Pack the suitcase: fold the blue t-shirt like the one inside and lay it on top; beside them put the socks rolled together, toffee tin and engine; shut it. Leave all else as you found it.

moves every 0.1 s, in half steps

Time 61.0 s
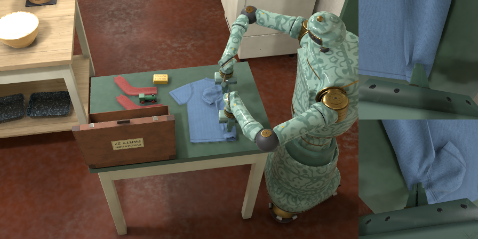C550 R548879616500600500400500500002e579800677 L549880553500600500600500500008e578814487

R480456497501502497522 L500468496500500500509
R465470494 L498470492
R448484492500500500512 L496474489501500497517
R432490489 L491480480
R426492490500500500508 L486484474500500500510
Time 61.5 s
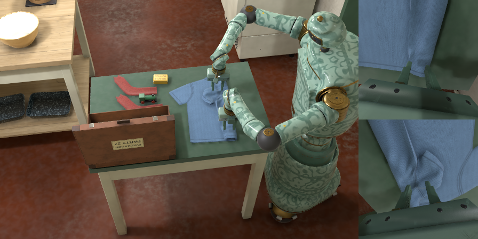C550 R536872615501600500400501500036e576797671 L548873550501600500600499500034e578809485

R431496490 L484490475
R441498492 L487494480
R466500496 L493498488
hold
R500498500
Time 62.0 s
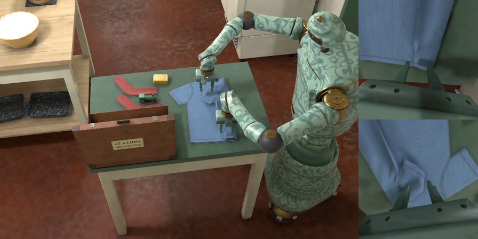C550 R524872613501600500400501500044e573798662 L545872546500600500600500500044e580809482

hold
hold
hold
R516500512 L505500502500498500500
R534500525501498502497 L511502503500498500496
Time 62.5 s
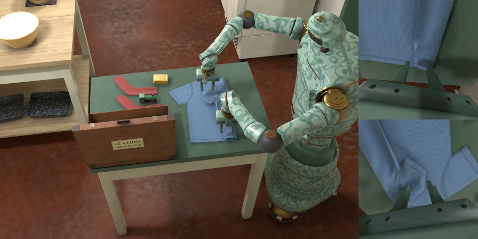C550 R526872615501600500400501500044e574798663 L546872546500600500600500501043e580809482

R546500534 L515506503500498500500
R551502538500496500496 L516508505500496500496
R552504540 L516510505500494500500
R553506539500496500497 L516512505500496500497
R550508537500496500500 L515514503500496500500
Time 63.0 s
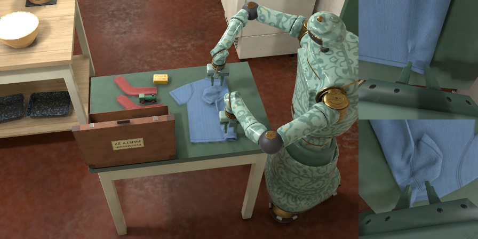C550 R539873625499600500400499497036e580796679 L550875547500600500600500504033e580810482

R545510532500496500497 L511516503500494500500
R535512526500496500500 L508518502
R528514521499496498500 L505518502
R519522514 L505518502
R512530509502498499500 L503516501
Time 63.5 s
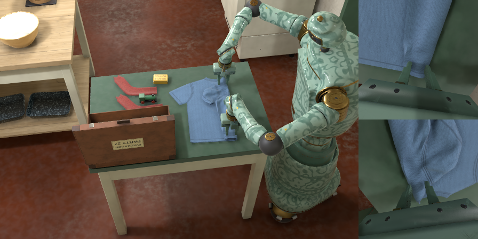C550 R547878630499600500400499494033e585798687 L552880548500600500600500507033e580813482

R508534507 L501514502500500500497
R505530504500500500497 L501510502
R503518501
R500506500
L502500499
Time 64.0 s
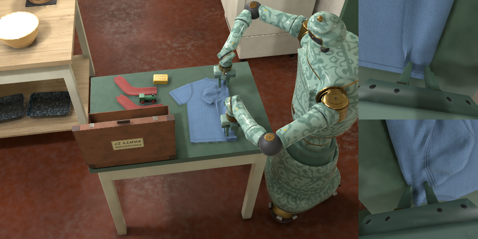C550 R548883631500600500400500493030e585801687 L552882548500600500600500507030e580814483

hold
hold
R502500499500500500495 L500500500500500500494
hold
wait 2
R501500502500500500494 L500500500498500501495
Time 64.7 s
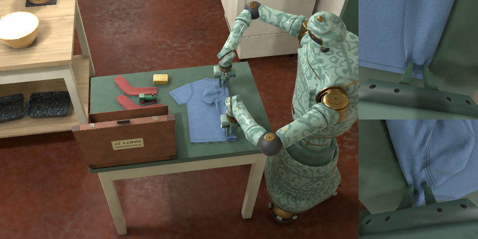C550 R548883631500600500400500493025e585801687 L552882548500600500600500507024e580814483

hold
hold
hold
R500498500500500500495 L502500499500500500495
hold
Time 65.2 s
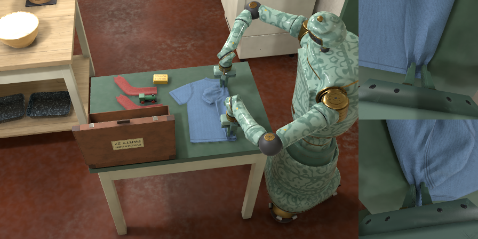C550 R548883631500600500400500493014e585801687 L552882548500600499600500507015e580814483

hold
R500500500501500502496 L500500500500500500495
hold
R502500499500500500500
hold
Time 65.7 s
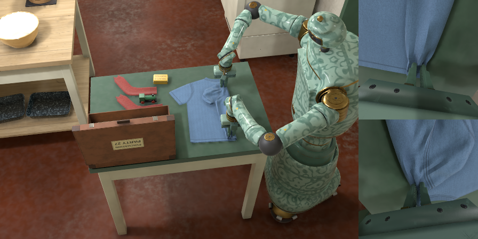C550 R548883631499600500400499493010e585801687 L552882548500600499600500507010e580814483

R500500500500500500497 L500502500501500502497
R500500500500500500497
hold
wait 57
R502494499 L502496499
R502488499 L504490500
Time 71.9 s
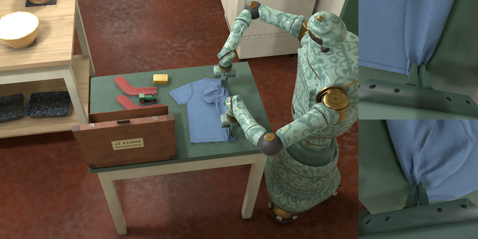C550 R548883631499600500400499493006e585801687 L552882548500600500600500507006e580814482

R504482500 L504486500
R506482499 L507484501500502500495
R509484500 L510484501
R512488500 L513488499
R514492501501500497500 L518494499499500498500
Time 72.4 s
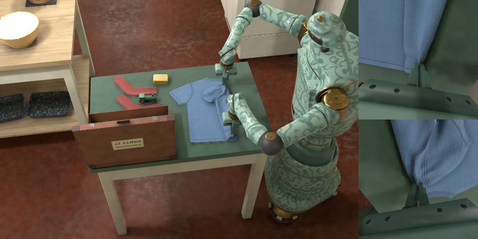C550 R550879631499600500400499494006e586799688 L554878548500600500600500506003e581812481

R519496501 L522498502
R523498501500500500500 L524498503
R524500503 L526500502
R523502504 L523502501
R519504501 L521504500
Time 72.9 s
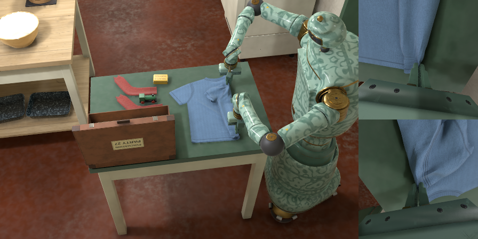C550 R555878632500600500400500493006e588798691 L560878549500600499600500506003e581811480

R516508500 L517508502
R514510501 L514510501502500499500
R513510502 L512508500
R509508500 L509506500
R504504500 L506504499
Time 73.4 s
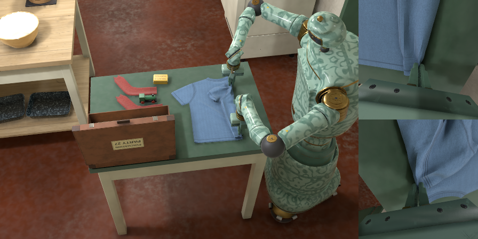C550 R558881632500600500400500494006e589800692 L563880549500600500600500506003e582813480

hold
hold
hold
R502502499500500500503 L500502500500500500510
R500504500500500500508 L498504501
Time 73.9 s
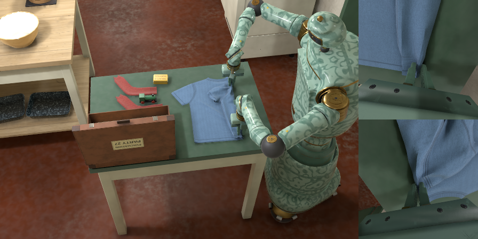C550 R559881632500600500400500493014e589800692 L563881549500600500600500506013e582813479

R500504500 L498504501498500501500
R500502500500500500507 L498502501498500501507
R498500501 L497500499
R497500499500500500507 L497500499500500500507
R497500499 L497500499
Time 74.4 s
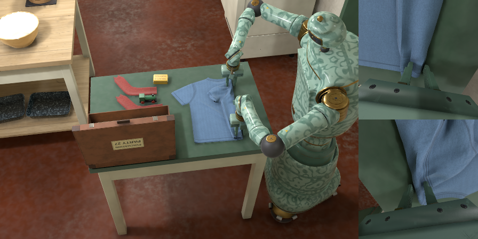C550 R558882632500600500400500494028e588800691 L562882549500600499600500506027e582813480

R497496499 L498498501
R497478499 L498488501
R499462498500498500503 L500476500500498500503
R499456498500496500500 L499466498
R495458496 L497462499500496500500
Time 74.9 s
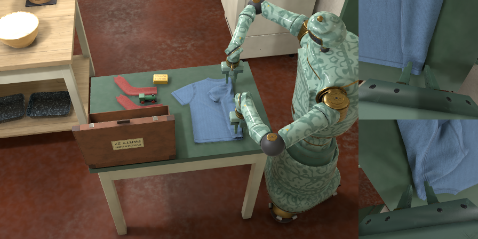C550 R557875631500600500400500492031e589797692 L562876548500600500600500507030e581811480

R486468492500498500500 L496468497
R477480487 L492476498
R465486483 L484482495
R452488479 L476484493
R438490470 L465486490
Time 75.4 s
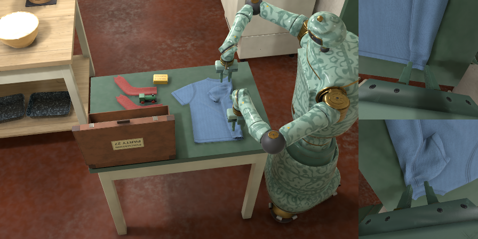C550 R547870627500600500400500491031e585794686 L557871547500600500600500509030e581806480

R428490464 L455488488
R420492462 L448490488
R414494460 L445492487
R414496460 L447494486
R418496463 L448496485
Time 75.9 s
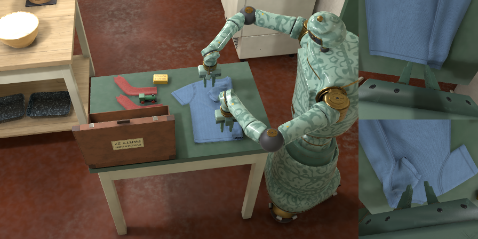C550 R525868617501600500400501491031e575795668 L543869544501600499600499508030e580806482

R428498469 L455498488
R442498473 L464498492
R466498484499500503500 L479498495
hold
hold
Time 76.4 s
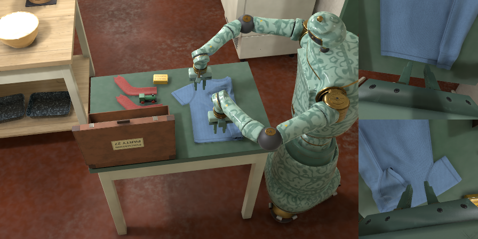C550 R515868612500600500400500491031e571798654 L536868542501600500600499508030e579807484

hold
hold
hold
hold
B501500500
B502500500
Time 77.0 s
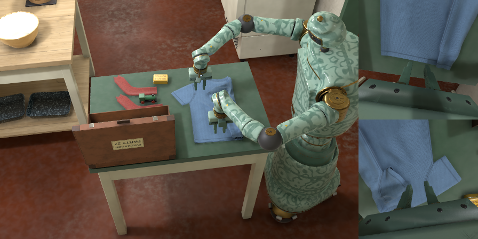C550 R515868612500600500400500491031e571798655 L536868542500600499600500509030e579807484

B504500500
B505500500
B506500500
B507500500
B508500500
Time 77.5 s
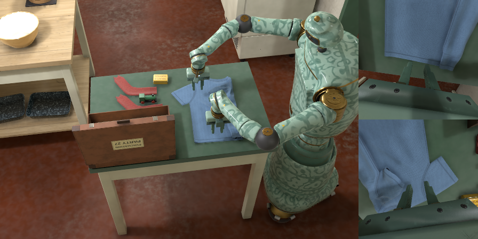C550 R512868612500600500400500491031e569798655 L533868542500600499600500509030e576807484

B509500500
B510500500
B510500500
B510500500
B510500500
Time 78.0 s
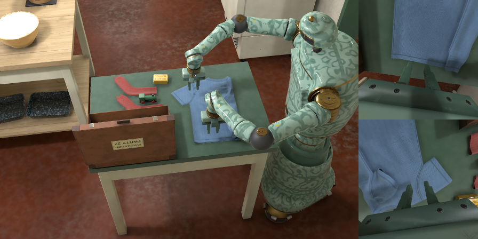C550 R506868612500600500400500491031e563798655 L528868542500600499600500509030e571807484

B511500500
B511500500
B510500500
B510500500
B509500500
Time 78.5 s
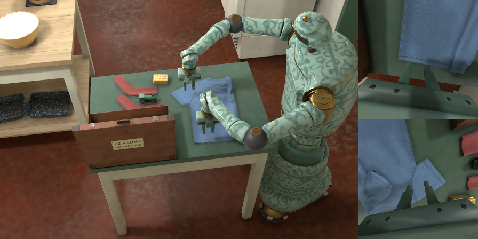C550 R501868612500600500400500491031e558798655 L522868542500600499600500509030e565807484

B508500500
B508500500
B507500500
B506500500
B504500500
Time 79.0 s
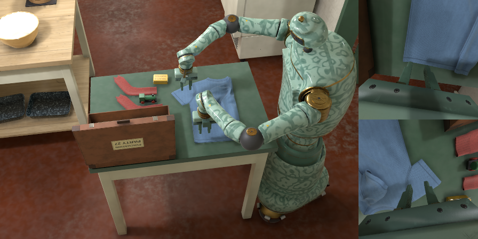C550 R497868612500600500400500491031e554798655 L518868542500600499600500509030e561807484

B503500500
hold
hold
hold
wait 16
R498498501500494500500 L497502499
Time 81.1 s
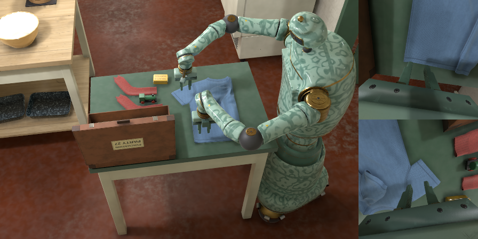C550 R497868612500600500400500491031e553798655 L518868542500600499600500509030e560807484

R494500501500488500500 L491506500500500500503
R489500501500482500500 L487510501
R487502501500478500503 L486512499
R487504501500474500500 L486514499
R488506502500472500503 L486516499501498502503
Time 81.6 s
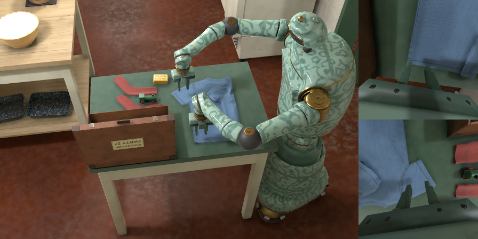C550 R493869613500600500404500471035e552799652 L514872542501600500600499509036e559809486

R487510501500470500500 L488520500
R487514501501470502500 L493522499
R489518501501470502500 L496522500
R491518500500472500500 L498520501
R493522499500478500500 L498520501
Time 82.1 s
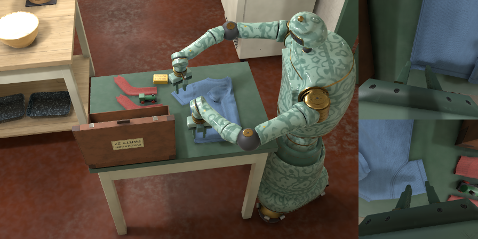C550 R490874613500600500415500447035e552802647 L512878542500600500600500509036e559812487

R496528500500484500500 L497518499
R496534500 L500516500
R497536499 L502512499
R499524498 L502506499
R500508500
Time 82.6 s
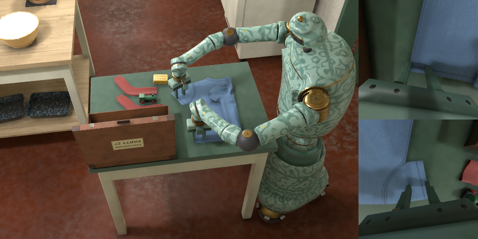C550 R489882613501600500418500442035e552808643 L512881542500600500600500509036e559815488

hold
hold
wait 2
R503504501500498500500 L503504501
R504508503 L504508500
R504510503 L505508502
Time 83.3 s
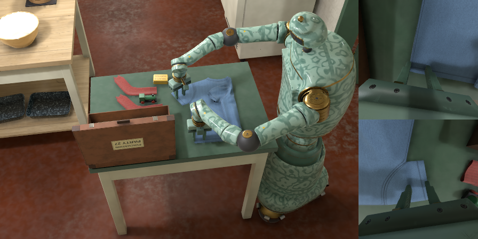C550 R489883613500600500419500442035e552809643 L512882542500600500600500509036e559815488

R501510502501500502500
R501508502 L503502501
R503508501 L502502499
L500504500
hold
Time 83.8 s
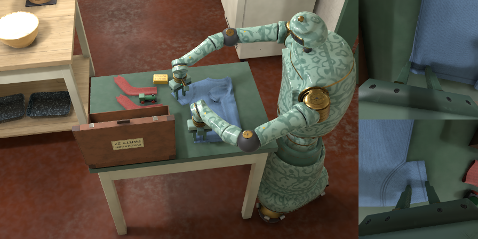C550 R489884613499600500419499442035e552810644 L513883542500600500600500509036e560816488

L500504500
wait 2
R500506500499500498495 L500504500500500500493
R503506501 L503504501
R504506503500500500494 L504504500500500500490
R506506503 L504504500
R506506503502500499495 L504504500500500500494
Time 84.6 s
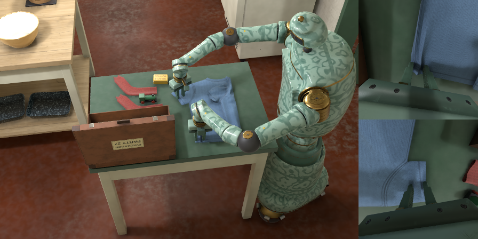C550 R490884613499600500419499442024e552809645 L513883542500600500600500509025e560816488

R507506505 L507506501
R505506504500500500494 L507506501500500500495
R507506505 L509504500
R505506504499500498495 L507504501499500498495
R506506503501500497500 L507506501
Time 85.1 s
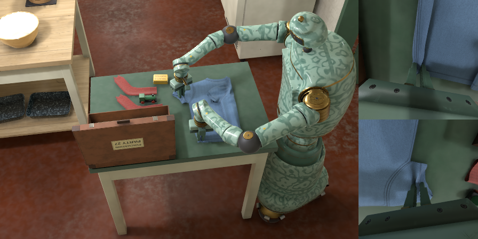C550 R491884614499600500419499442009e552809647 L514883542500600500600500510009e560816487

R506506503502500499497 L507506501500500500497
R507506505
L507506501
R507504505 L510506501
R507506505
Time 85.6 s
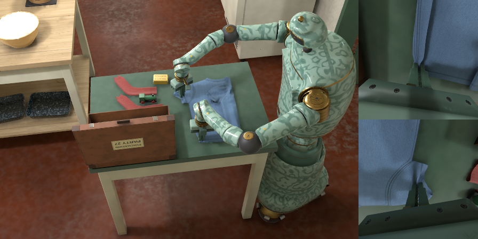C550 R492884615499600500419499442004e552808649 L515883542499600500600501510004e560816486

L507504501
hold
L504506500
R504504503
hold
R504506503
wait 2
R505498502500502500500 L504502500
